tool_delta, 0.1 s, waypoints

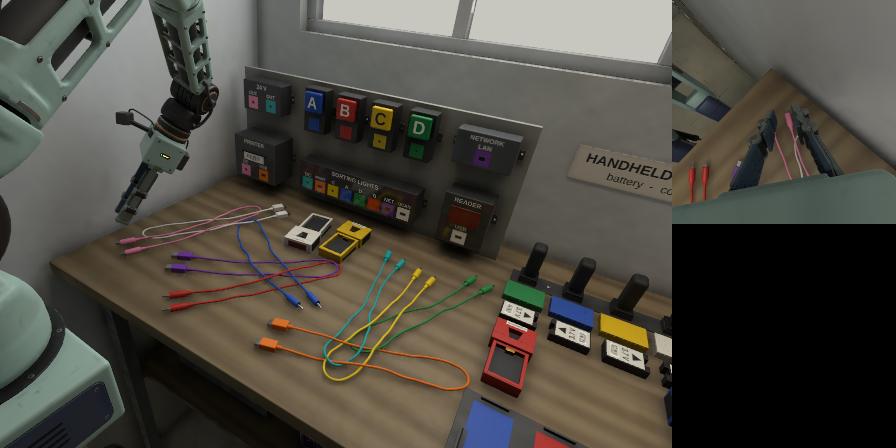R -399 424 705, -51 82 -25, -44 0 90, 29. Base. Camera 1307, 4 52 86, 100 -8 0

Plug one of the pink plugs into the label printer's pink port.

R499501503501501498500 B500500500
